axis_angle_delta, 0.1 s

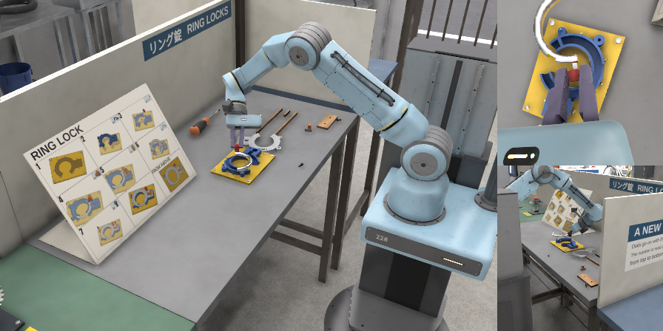R 131 -528 921, 67 33 -67, 45 -89 1, 13. Camera 1214 113 1679, -73 -40 -55, -48 88 0

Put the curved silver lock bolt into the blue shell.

position: -2.5 -1.1 -0.8; rotation: 0.00 0.00 1.00 8.7; gripper: 0.0
